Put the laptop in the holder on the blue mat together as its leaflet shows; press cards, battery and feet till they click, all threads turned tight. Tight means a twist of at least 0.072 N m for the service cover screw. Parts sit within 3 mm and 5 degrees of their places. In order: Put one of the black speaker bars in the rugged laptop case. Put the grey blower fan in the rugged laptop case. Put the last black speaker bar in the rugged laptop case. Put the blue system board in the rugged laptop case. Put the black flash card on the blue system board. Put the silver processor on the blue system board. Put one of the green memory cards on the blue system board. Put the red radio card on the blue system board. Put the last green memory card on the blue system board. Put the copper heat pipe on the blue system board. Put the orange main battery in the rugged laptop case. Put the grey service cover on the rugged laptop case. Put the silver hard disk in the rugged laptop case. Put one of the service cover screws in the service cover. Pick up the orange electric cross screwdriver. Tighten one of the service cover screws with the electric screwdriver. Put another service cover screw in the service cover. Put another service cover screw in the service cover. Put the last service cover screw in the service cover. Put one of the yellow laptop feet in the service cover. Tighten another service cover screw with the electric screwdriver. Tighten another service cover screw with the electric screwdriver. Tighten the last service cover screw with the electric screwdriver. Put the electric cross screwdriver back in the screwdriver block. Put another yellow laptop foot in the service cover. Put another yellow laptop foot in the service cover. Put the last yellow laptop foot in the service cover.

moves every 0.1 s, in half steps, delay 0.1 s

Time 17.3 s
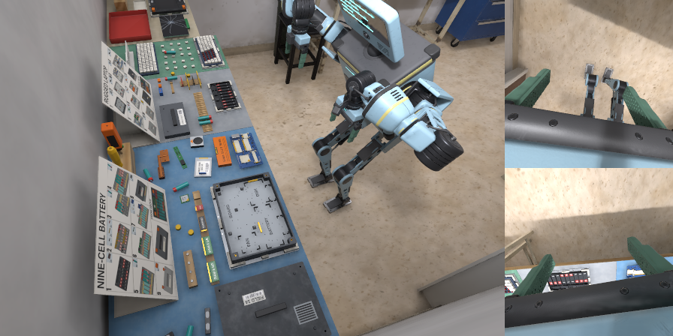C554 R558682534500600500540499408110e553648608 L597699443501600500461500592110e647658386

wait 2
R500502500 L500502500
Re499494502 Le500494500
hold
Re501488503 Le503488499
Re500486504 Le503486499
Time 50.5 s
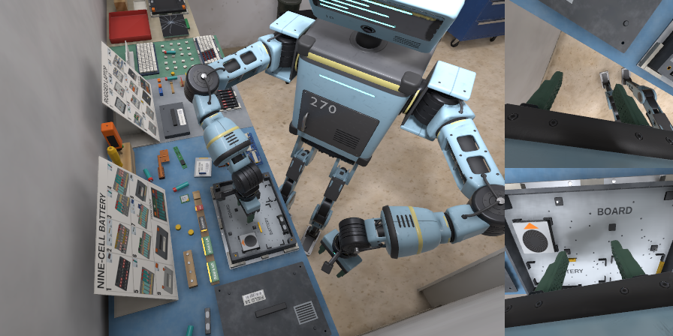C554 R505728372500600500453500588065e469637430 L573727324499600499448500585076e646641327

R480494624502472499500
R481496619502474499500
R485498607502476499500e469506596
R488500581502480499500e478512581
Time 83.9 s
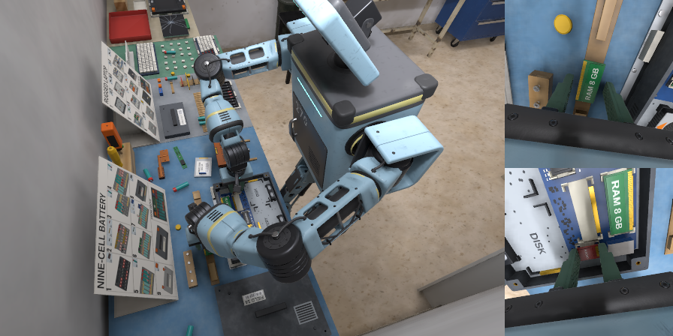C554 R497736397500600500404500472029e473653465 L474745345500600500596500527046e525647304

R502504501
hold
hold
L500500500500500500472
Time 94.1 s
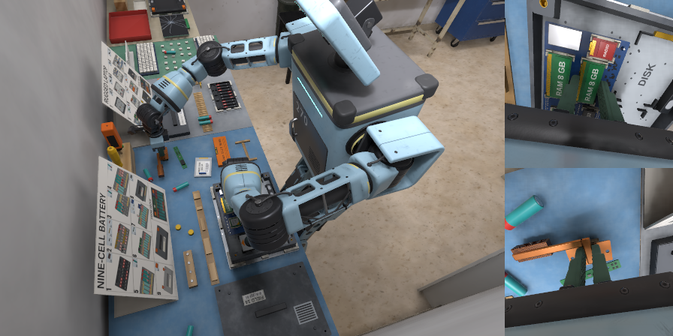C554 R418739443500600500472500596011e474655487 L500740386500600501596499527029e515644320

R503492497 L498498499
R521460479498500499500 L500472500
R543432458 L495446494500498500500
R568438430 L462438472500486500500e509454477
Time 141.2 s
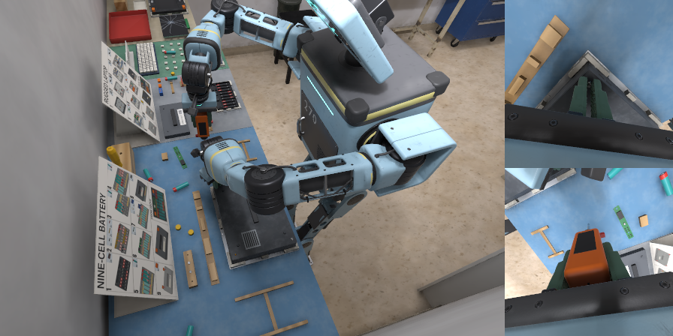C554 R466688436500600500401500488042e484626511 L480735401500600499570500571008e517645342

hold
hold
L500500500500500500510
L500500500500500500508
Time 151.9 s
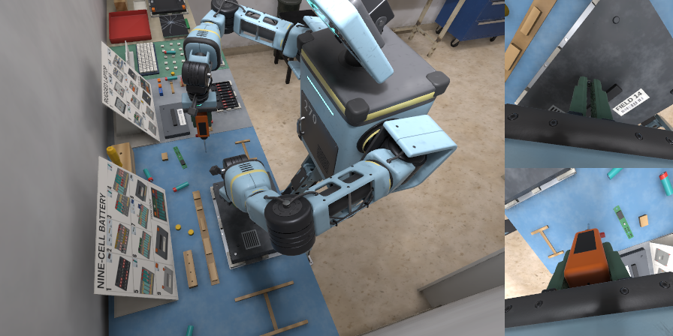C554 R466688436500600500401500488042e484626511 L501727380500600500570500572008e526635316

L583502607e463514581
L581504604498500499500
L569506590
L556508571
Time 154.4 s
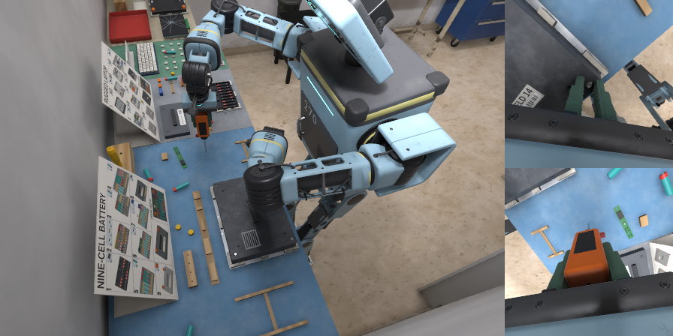C554 R466688436500600500401500488042e484626511 L528735415500600501569500572016e516647344

L477470480500490500500
L435474447500472500500
R510498474500496500500 L403484420500458500522
R523496430500492500500 L395492412500454500500e524484426
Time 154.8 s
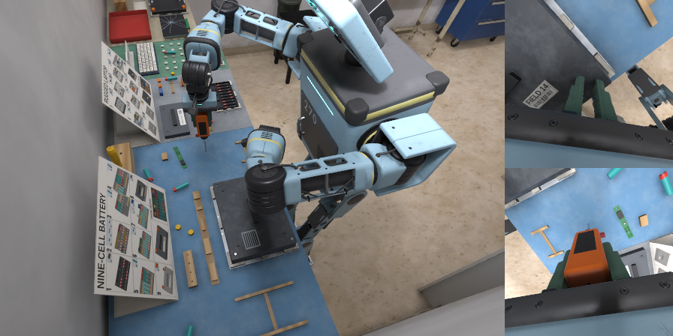C554 R466688437500600500401500488042e484626511 L521729410500600500562500579016e517642338

R536494394500486500500 L393498411500454500500e523488438
R544494375500484500500 L393500411500454500500e521496450
R544498382500484500500 L395502412500452500500e518504460
R535496404499488502500 L393500411500452500500e515506471
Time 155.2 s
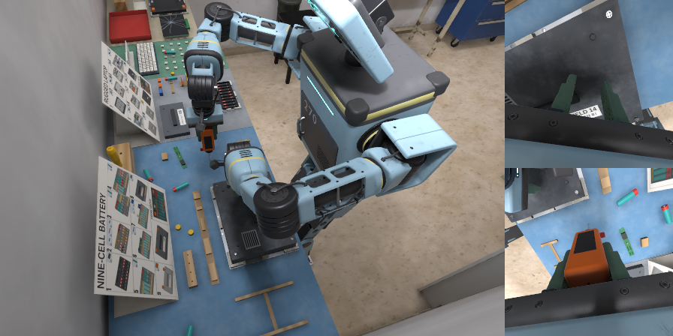C554 R473688416501600501402501479042e479625492 L498729390500600500530500595038e522640324

R524500436498492501500 L394502414500454500500e508512486
R513500464498496499500 L394506416499456502500e502516499
R505500485500498500500 L397518419499456502500e496526513
R501500496 L406536424500460500500e489540528
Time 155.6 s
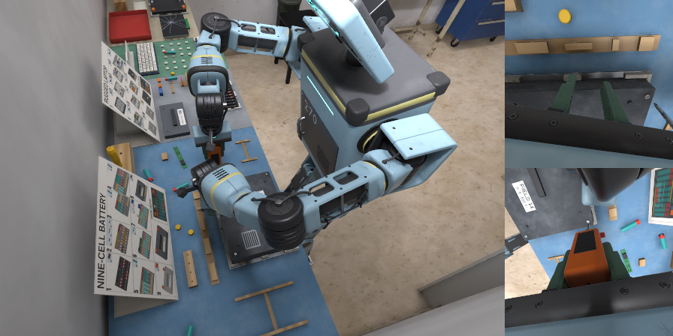C554 R479688400500600500404500472042e479625477 L474730370500600500495500600038e524642320

L431542444500470500500
L464538473499484502500
L487522494
L499510502
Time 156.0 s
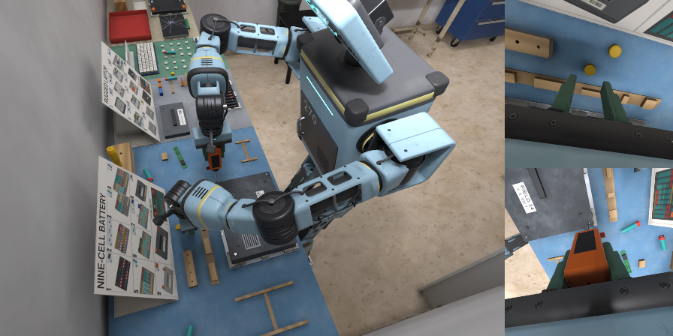C554 R479688400500600500404500472042e478625476 L459738358501600501472500596038e523651326

hold
hold
hold
R499512502502500499500 L498518501
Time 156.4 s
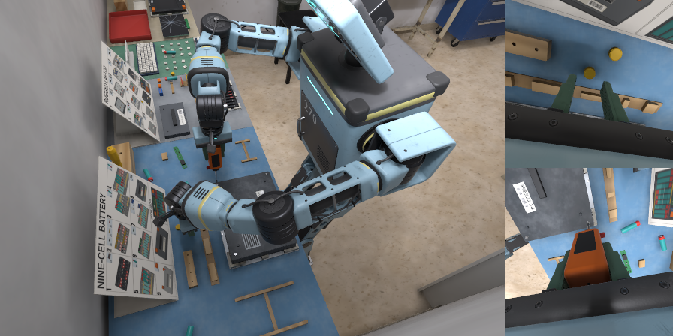C554 R479688400500600500404500472042e478625476 L459739358500600500472500596038e523652327

R499522504 L498536501
R499522502502500499500 L498544501
R500514500 L496536499
R500512500 L500522500
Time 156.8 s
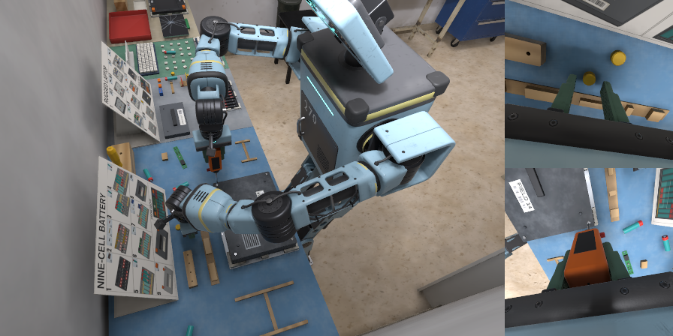C554 R479692400501600502404501472042e478627475 L458745358500600500472500596038e522656329

R502512501 L502508501500500500462
R501512502
R499516502 L500502500
R499518502
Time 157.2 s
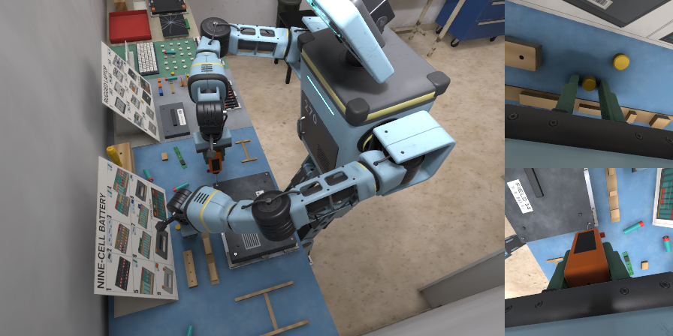C554 R479693400500600502404501472042e478628475 L459748358500600500472500596024e523658331

R499520502
hold
hold
hold
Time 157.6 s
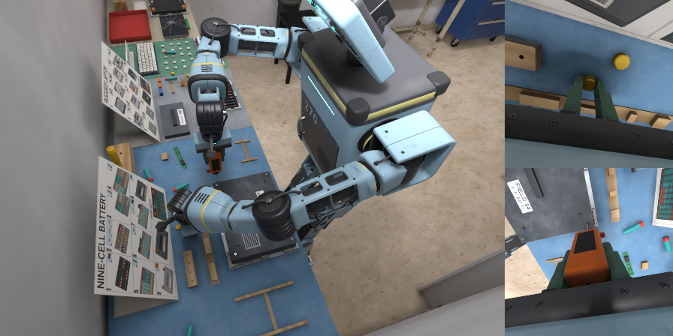C554 R479693400500600502404501472042e478628475 L459748358500600500472500596018e523658331

R501520502 L498498499
L498486499
R499520502 L498462499499502502500
L500416492499510502500e501438463
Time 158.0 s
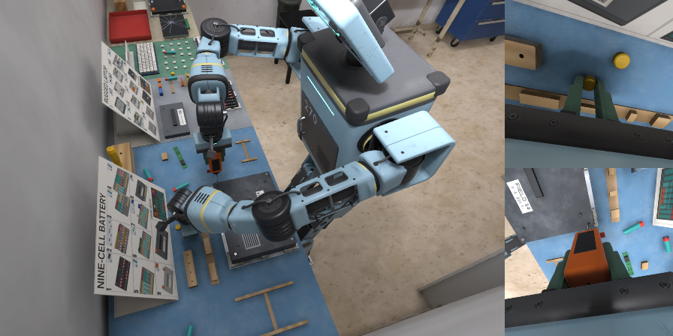C554 R479693400500600502404501472042e478628475 L459747358500600500472500596018e523658330

L507380483500520500500e507416450
R501520502 L513364471501532498500e518412441
L520368462501546498500e527420439
L523370453501556498500e533426439
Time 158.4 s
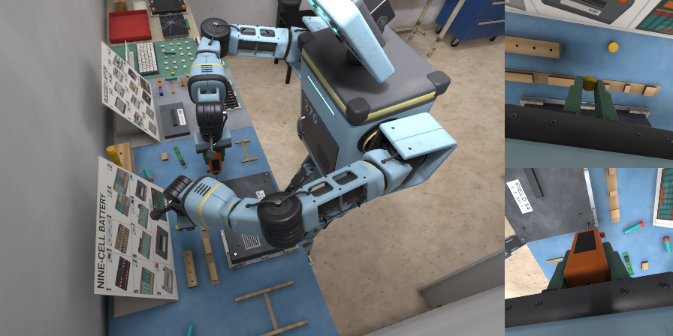C554 R479694400500600502404501472042e478628475 L460724355499600500487500599018e525642320

L524374447498562499500e540432445
R499520502 L524382447498562499500e542442452
L523392453500558500500e539448462
L517430465501542498500
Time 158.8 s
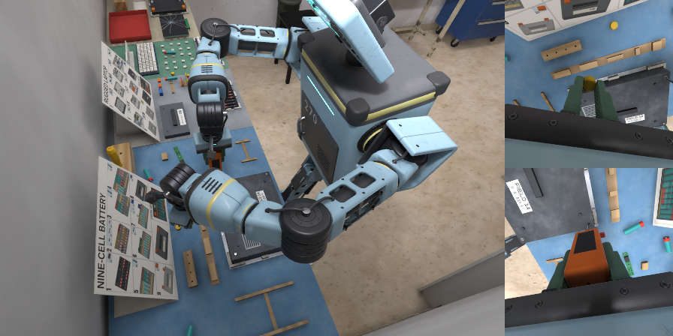C554 R479694400500600502404501472042e478628475 L465696344499600500531501595018e533627307

L508462480501524498500
L503486490499510498500
hold
R501520502
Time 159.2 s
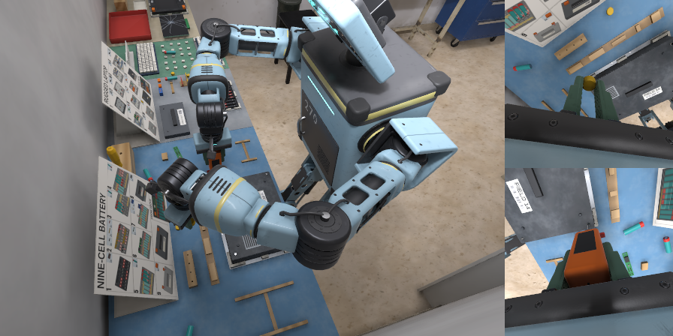C554 R479694400501600502404501471042e478628475 L468686339500600500550500586018e537623303

hold
hold
hold
hold
hold
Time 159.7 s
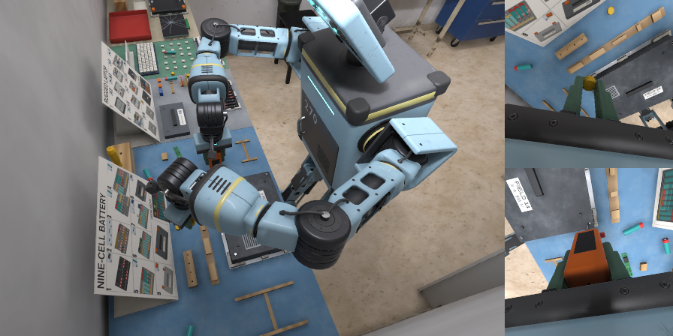C554 R479694400500600502405501470042e478628475 L468686338500600500550500586018e537622304

hold
L496500499
hold
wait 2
R499516502501496498500
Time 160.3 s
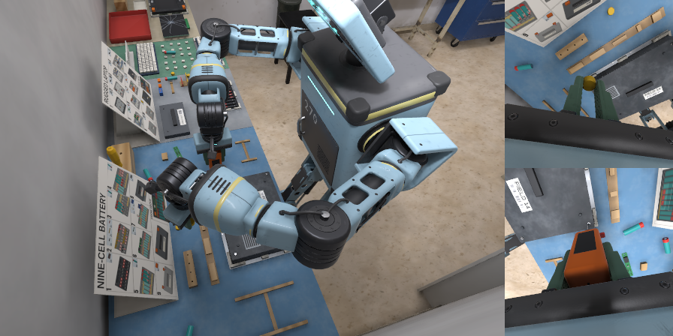C554 R479694400500600502404501471042e478628475 L468686338500600500550500587018e537622304

R499512502501488498500
R499500502
R501490502500496500500 L498500499
R501478502
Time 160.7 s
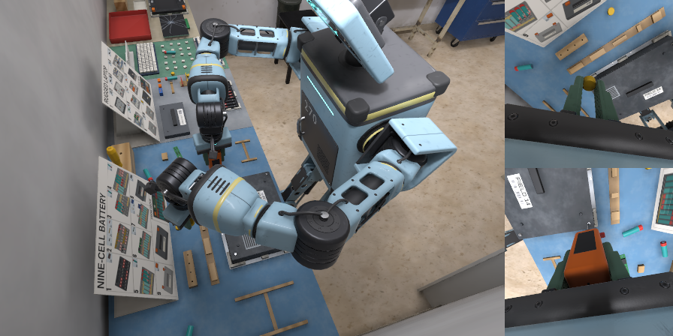C554 R479694400501600502406501466042e478629475 L468686338500600500550500587018e537623304

R508470502
R550472513500502500500
R596478527498504499500
R619486536498506499500e503478518
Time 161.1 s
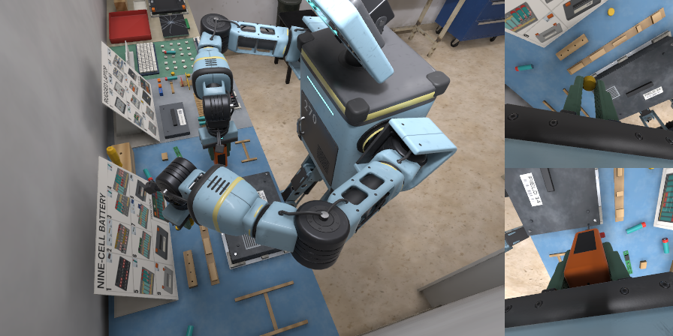C554 R487688402500600502406500466042e479625477 L468686338500600500550500586018e537622304

R624494538499506498500e502480507
R625498536499506498500e502486492
R619500534e501490482
R598500530500504500500e503490476
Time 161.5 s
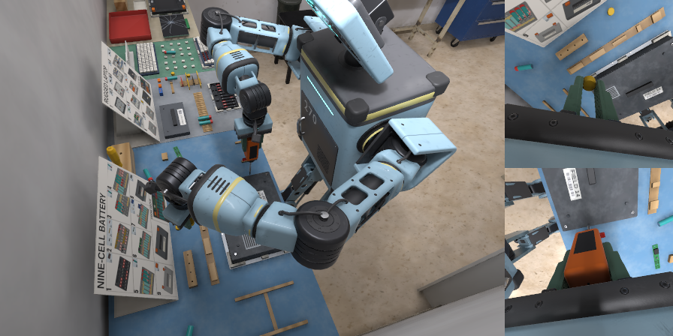C554 R513687410500600500405500470042e479622479 L468686338500600500550500587018e537623304

R571502521e503494476
R543504511e501498482
R523504507e499500489
R510502503e499500498
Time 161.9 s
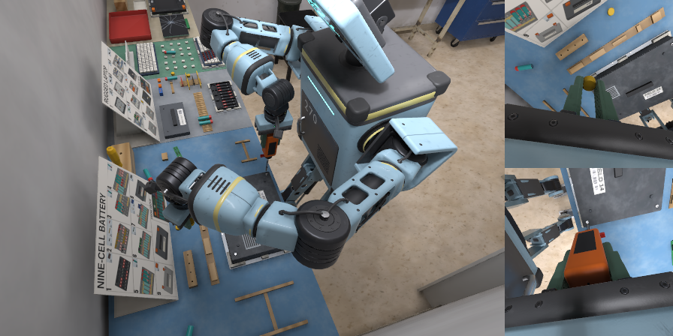C554 R527688414499600500404500471042e480620474 L468686338500600500550500587018e537622304

hold
hold
hold
hold
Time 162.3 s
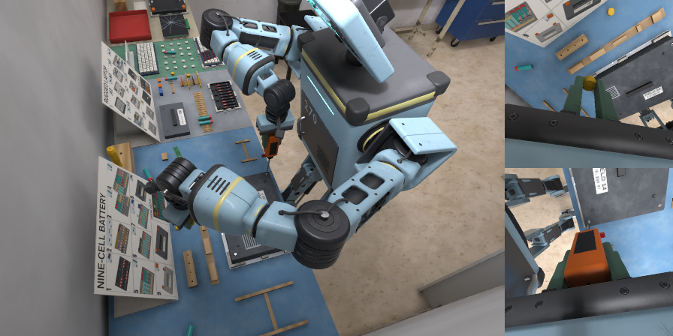C554 R527688414500600500404500471042e480620473 L468686338500600500550500587018e537622304

hold
R499512498502500501500
R500524494504500501500
R499522496
R501514498
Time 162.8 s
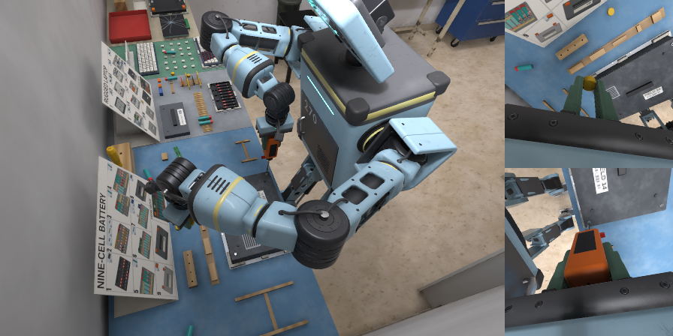C554 R527691414499600502404500472042e479622471 L468686338500600500550500587018e537622304

R500514500
R500514500
R500512500 L500502500
R500514500
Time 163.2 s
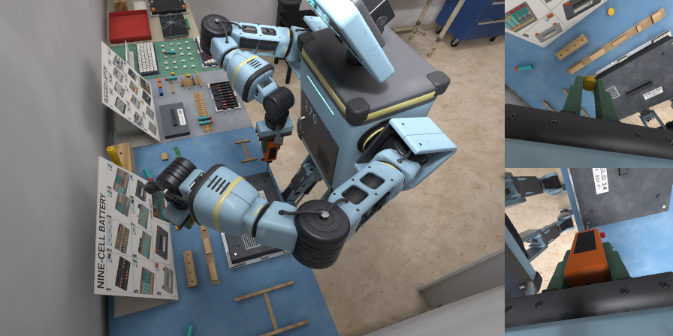C554 R527693413499600502404500472042e479623470 L468686338500600500550500587018e537622304

R500516500
hold
hold
R499516502
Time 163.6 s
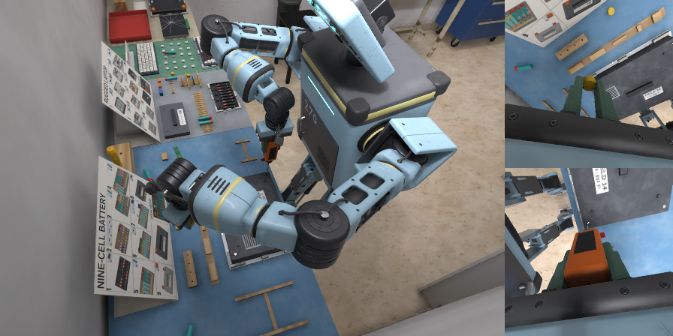C554 R527693413499600503404500472042e479623470 L468686338500600500550500587018e537623304

hold
hold
R500516500
hold
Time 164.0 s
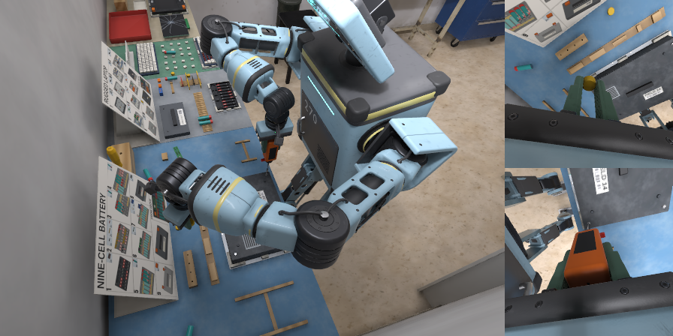C554 R527693413499600502404500471042e479623470 L468686338500600500550500586018e537623304

R499516502
R499516502
hold
hold
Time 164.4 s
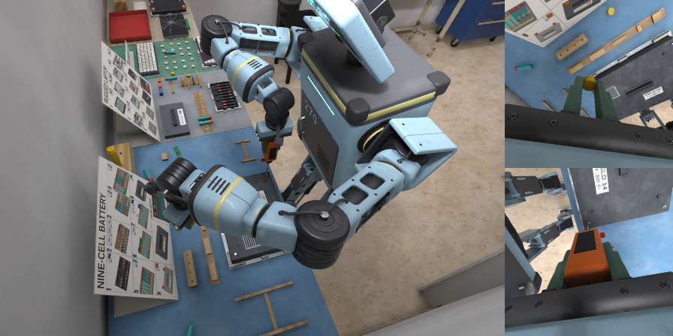C554 R527694413499600502404500471042e479624470 L468686338500600500550500587018e537623304

R500516500
hold
hold
R499516502
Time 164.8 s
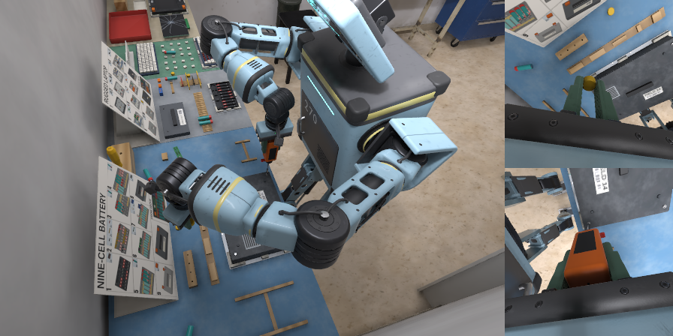C554 R527694413499600503404500471042e479624470 L468686338500600500550500587018e537623304

hold
hold
hold
hold
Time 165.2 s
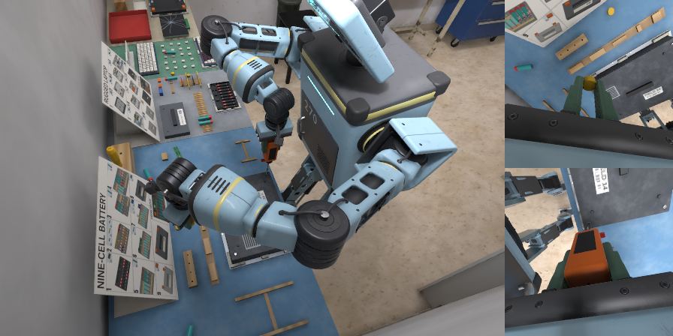C554 R527694413499600502404500471042e479624470 L468686338500600500550500587018e537623304

R500514500
hold
hold
hold
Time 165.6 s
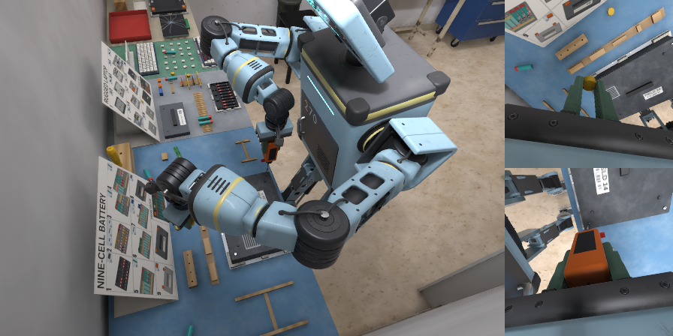C554 R527694413499600502405500470042e479624470 L468686338500600500550500587018e537622304

hold
hold
hold
hold
hold
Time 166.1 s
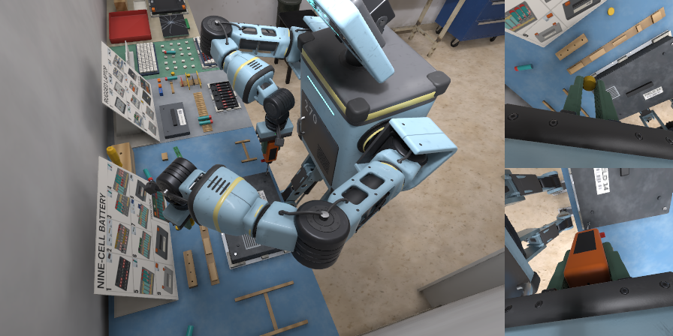C554 R527694413499600502405500470042e479624470 L468686338500600500550500587018e537623304

R499512502500498500500
R499506502501490498500
R499496502
R499484502500496500500
R500472500
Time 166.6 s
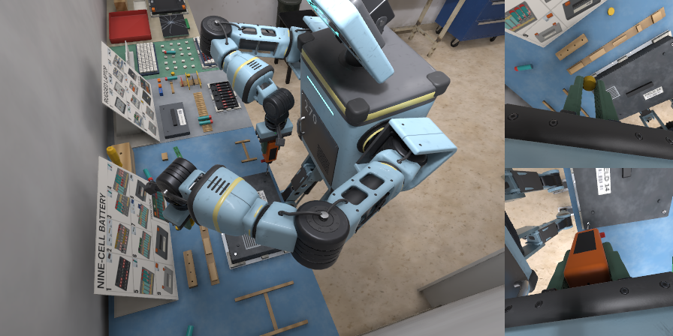C554 R527694413499600502406500466042e479624470 L468686338500600500550500586018e537623304

R492470498500502500500
R448476486500518500500e500484529
R399482474500532500500e498492541
R373488470500538500500e497502539
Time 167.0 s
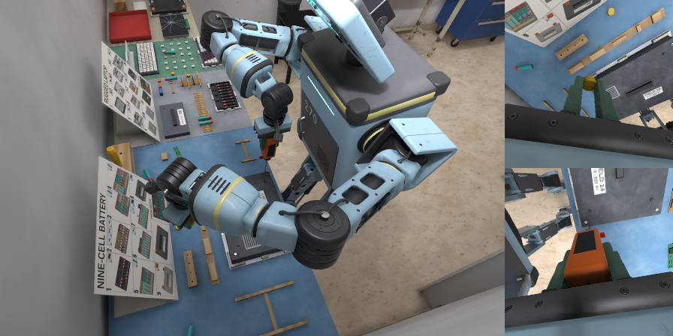C554 R523688412499600502405500470042e479621473 L468686338500600500550500587018e537622304

R369494469499538502500e499506525
R371500469499538502500e499508510
R371500469499540502500e499508496
R371502469499540502500e499510483
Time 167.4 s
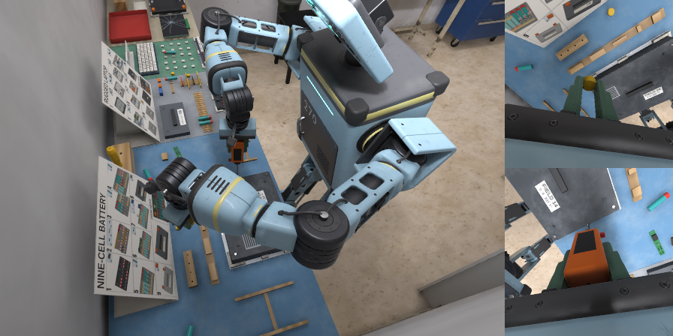C554 R495687406500600502400500499042e479622479 L468686338500600500550500587018e537622304

R374500468499538502500e499510470
R381502470499536502500e501512463
R397506473499532502500e500514458
R429502480499522502500
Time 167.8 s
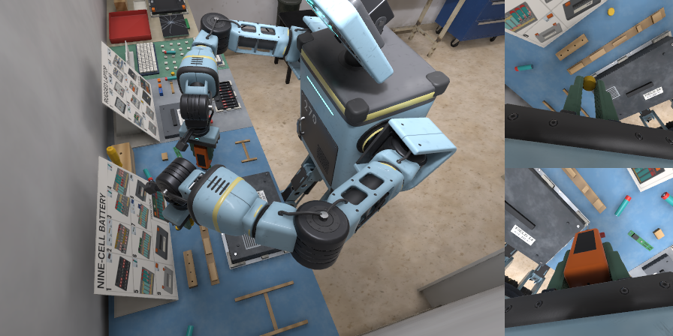C554 R467688399502600502404501528042e479625473 L468686338500600500550500587018e537623304

R463506491501512502500
R485500495
hold
hold
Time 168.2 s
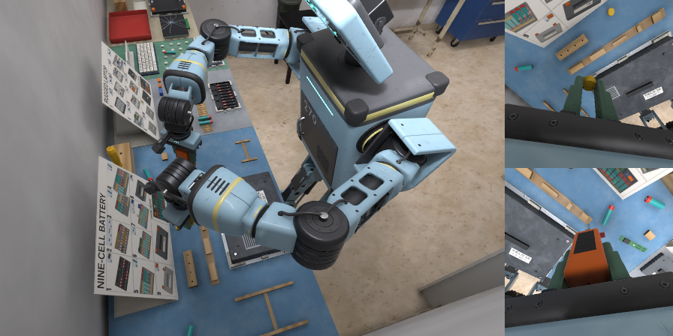C554 R457688397501600502408500539042e479626468 L468686338500600500550500587018e537623304

hold
hold
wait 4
B500500503
B499499512
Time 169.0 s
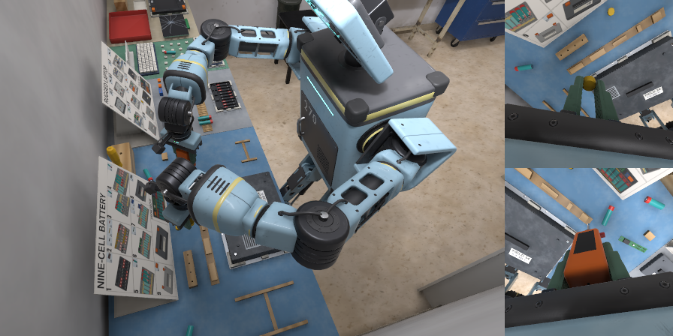C554 R457688396501600502408500538042e479626468 L468686338500600500550500587018e537623304

B499497524
R503498499 B499495536
B498494547
B497493557
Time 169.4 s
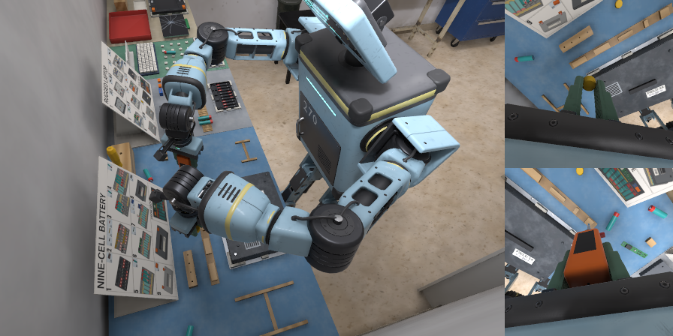C554 R459688389501600502405500532042e476626462 L473686332500600500544500590018e545623302

B497492565
B497491570
B498491573
B498491575
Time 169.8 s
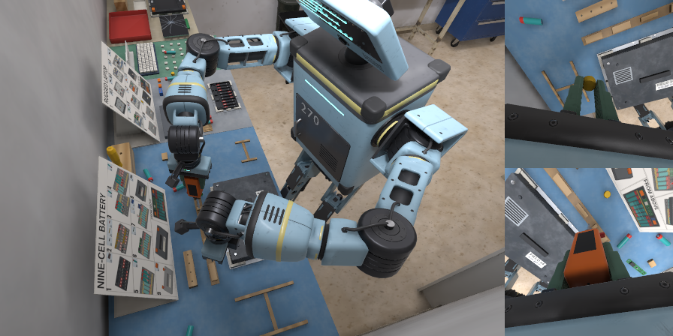C554 R468688369500600503401500513042e470626444 L493686316500600500526500597018e569623300

B497491574
B497491571
B497492566
B498493559
